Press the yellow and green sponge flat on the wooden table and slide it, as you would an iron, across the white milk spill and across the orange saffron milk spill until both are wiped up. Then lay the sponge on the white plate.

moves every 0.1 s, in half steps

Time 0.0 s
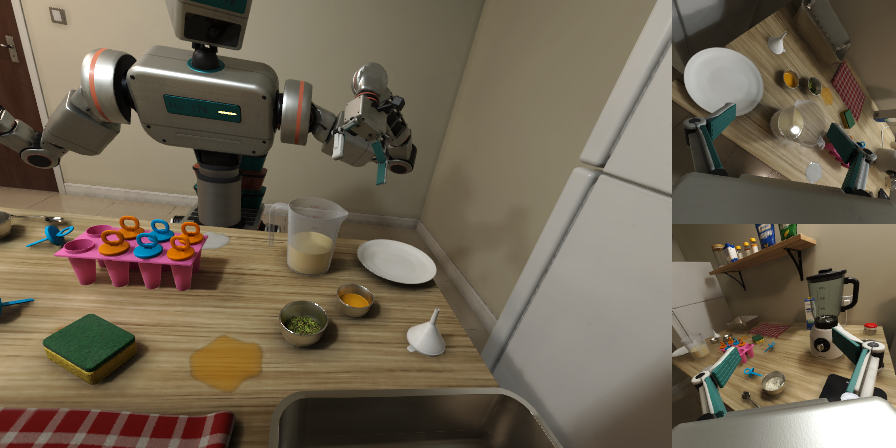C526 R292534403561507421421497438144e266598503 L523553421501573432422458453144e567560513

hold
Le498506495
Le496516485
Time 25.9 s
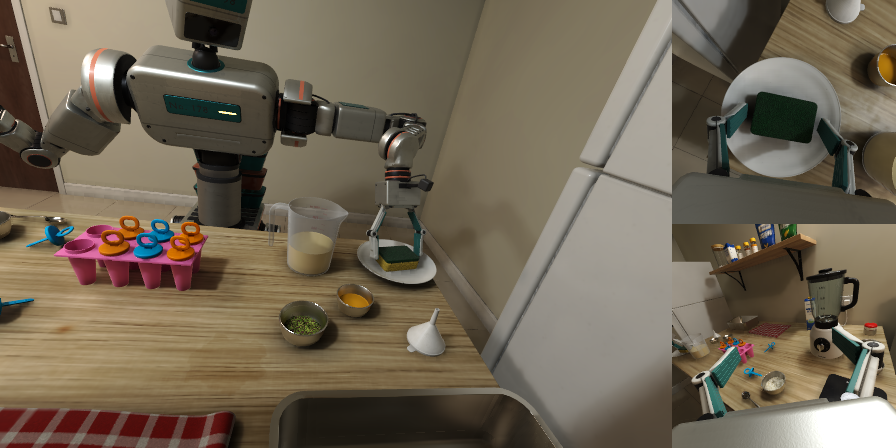C526 R292534403561507421421497438144e266598503 L554598411514591462407499464116e569537517

hold
L500486500
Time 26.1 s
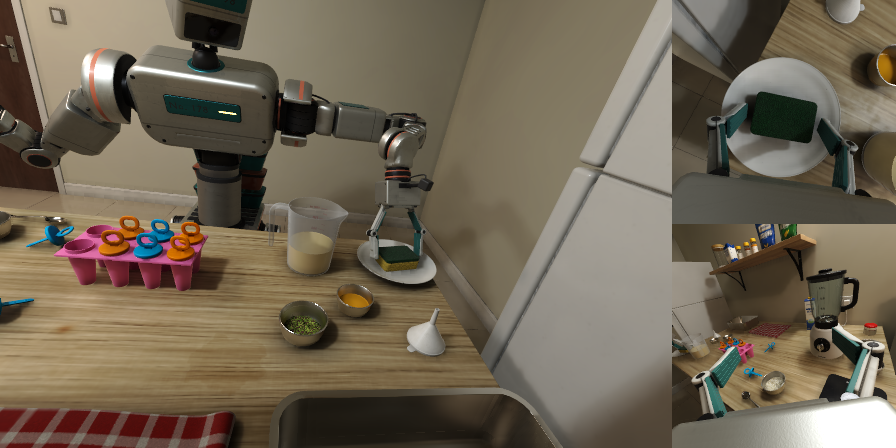C526 R292534403561507421421497438144e266598503 L554598411514591462407499464116e569537517

L500460500
L497426505
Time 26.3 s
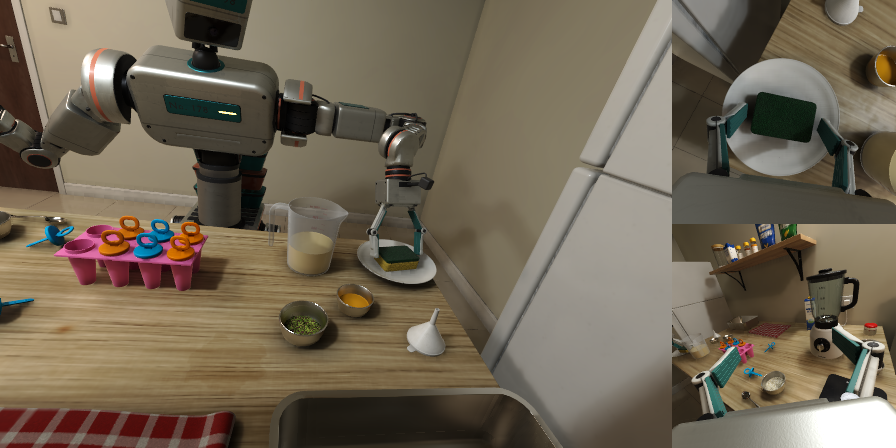C526 R292534403561507421421497438144e266598503 L554596411514591462407499464116e569537517

L494396517
L489382528
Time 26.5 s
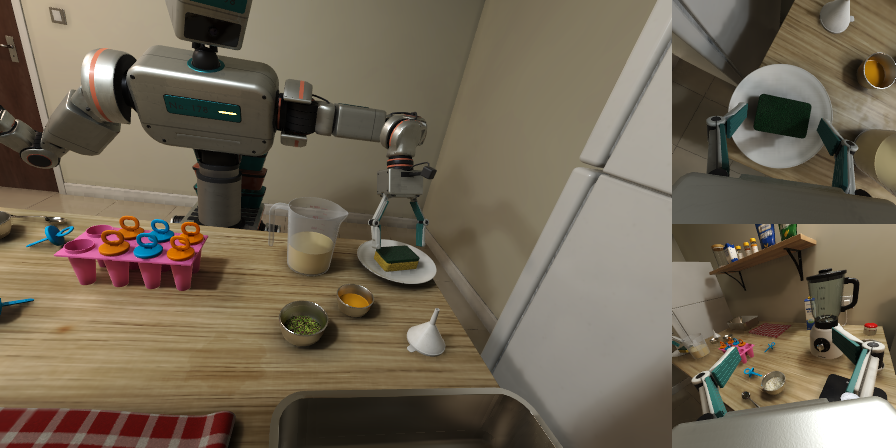C526 R292534403561507421421497438144e266598503 L553589412514591461407499464116e569537518

L484382541e501498512
L484394548e500500513
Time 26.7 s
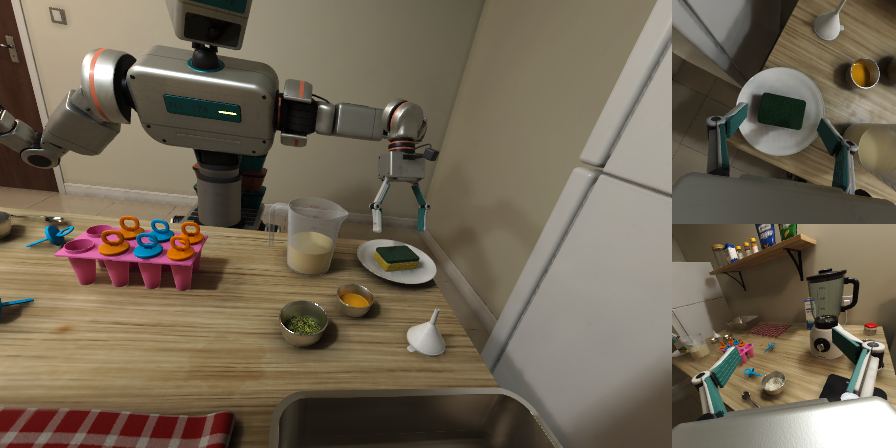C526 R292534403561507421421497438144e266598503 L552579415514591461407499464116e569536519

L483412549e498502513
L487434540
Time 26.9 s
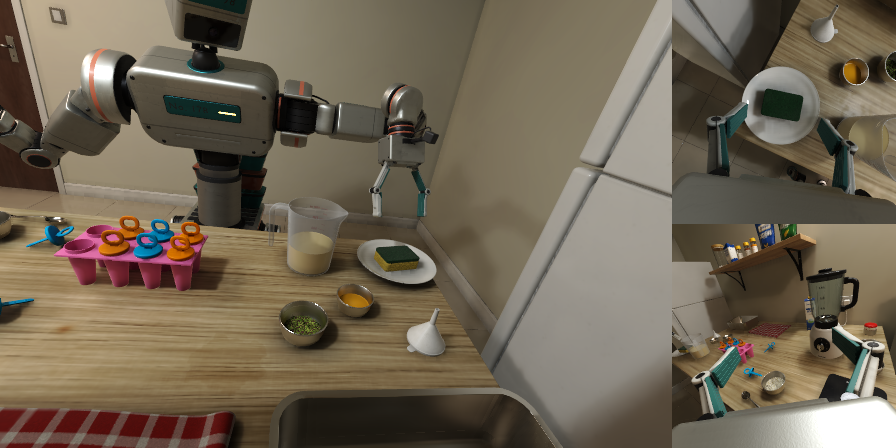C526 R292534403561507421421497438144e266598503 L551572419514591461407499464116e569536520

L490462526
hold
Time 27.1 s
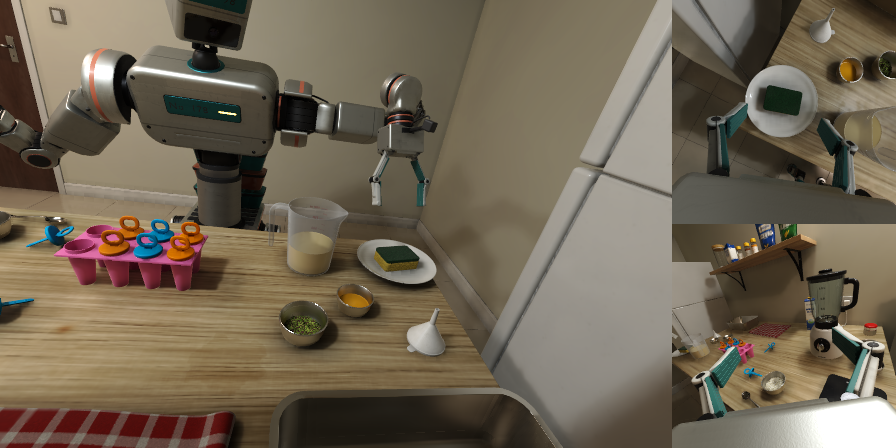C526 R292534404561507421421497438144e266598503 L550568421514591461407499464116e569536521

hold
L500498500
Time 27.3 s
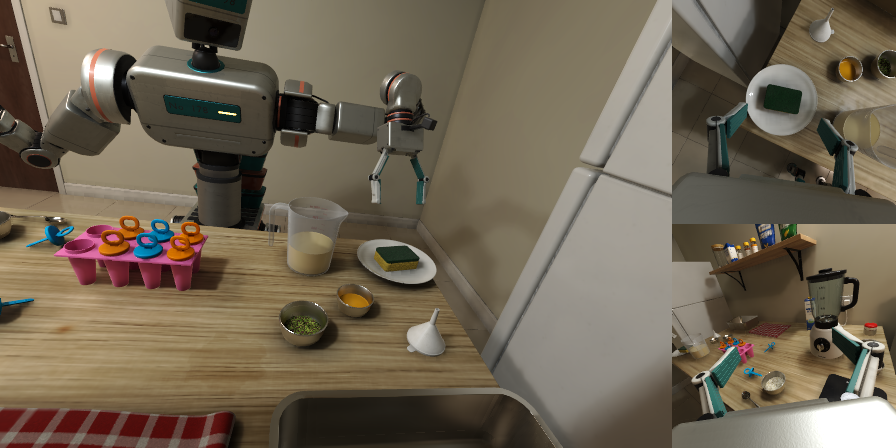C526 R292535403561507421421497438144e266598503 L550567422514591461407499464116e569536521

hold
hold
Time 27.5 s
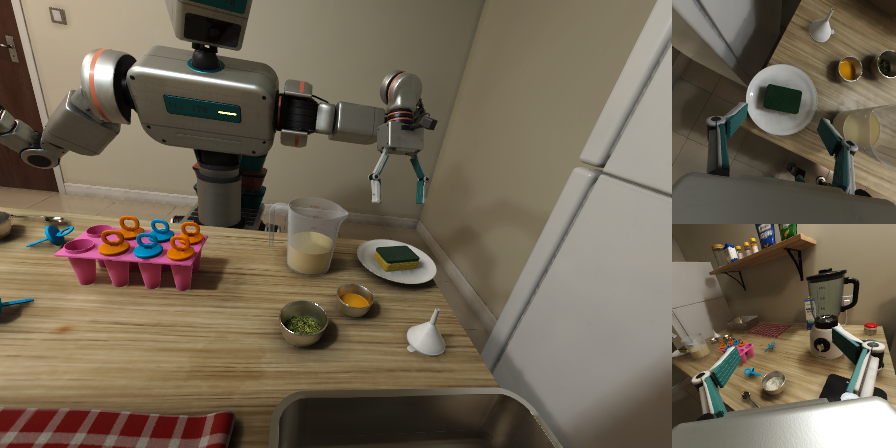C526 R292534403561507421421497438144e266598503 L550567422514591461407499464116e569536521

hold
hold
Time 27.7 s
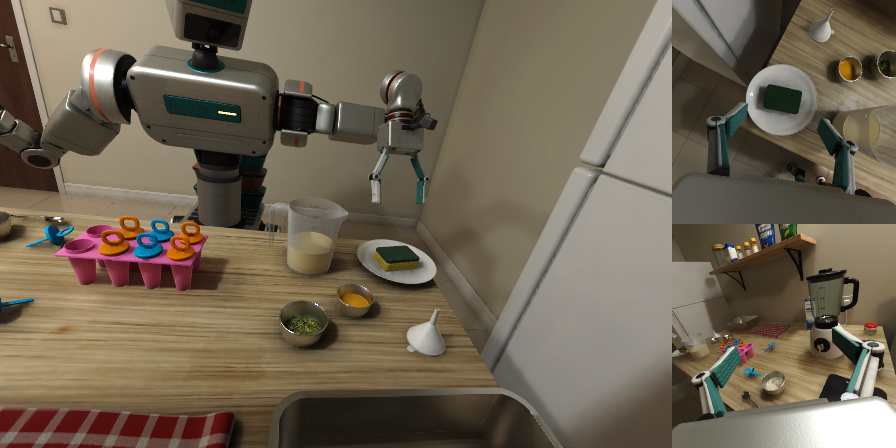C526 R292534403561507421421497438144e266598503 L550567422514591462407499464116e569536521

hold
hold
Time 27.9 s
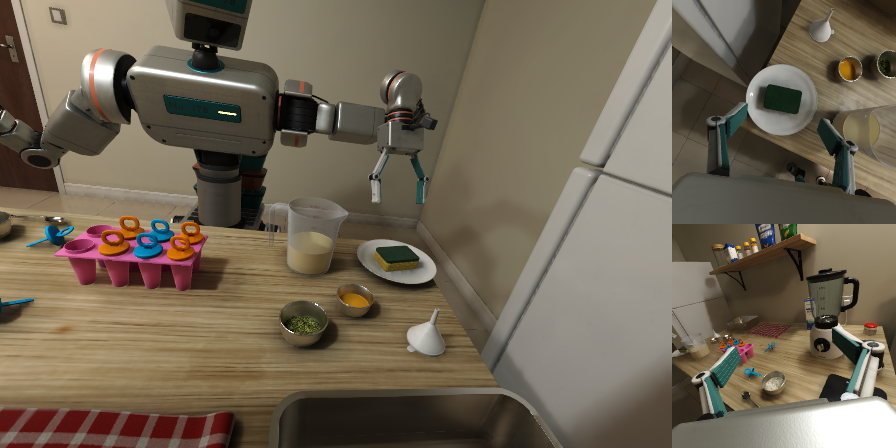C526 R292534403561507421421497438144e266598503 L550567422514591462407499464116e569536521

hold
hold
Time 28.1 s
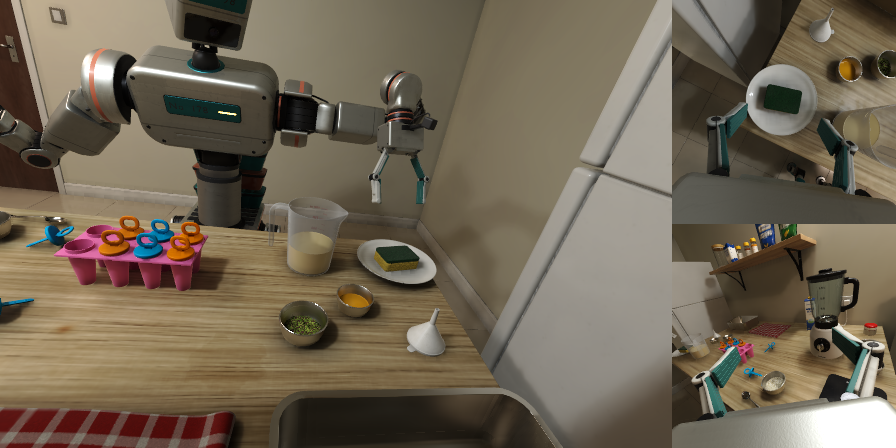C526 R292534403561507421421497438144e266598503 L550567422514591462407499464116e569536521

hold
hold
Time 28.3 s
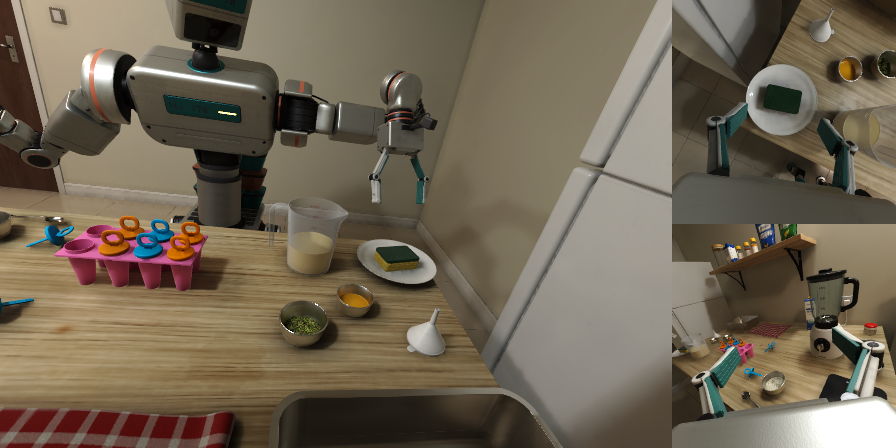C526 R292534403561507421421497438144e266598503 L550567422514591462407499464116e569536521

hold
hold
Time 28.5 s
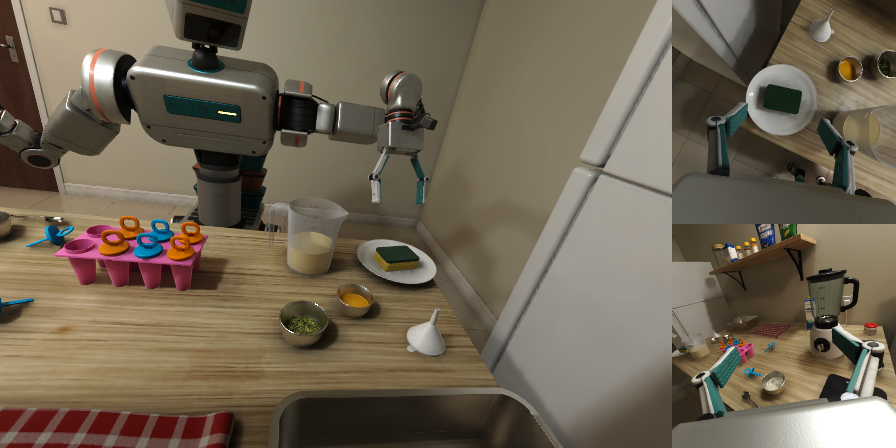C526 R292534403561507421421497438144e266598503 L550567422514591462407499464116e569536521

hold
hold
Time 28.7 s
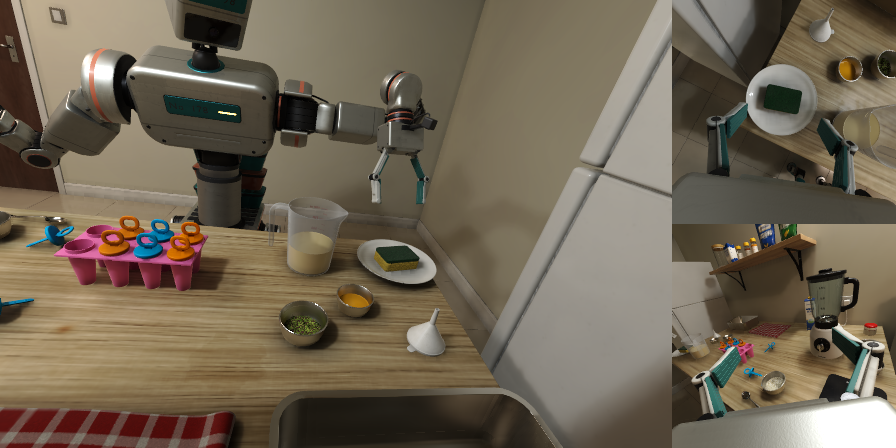C526 R292534403561507421421497438144e266598503 L550567422514591462407499464116e569536521

done
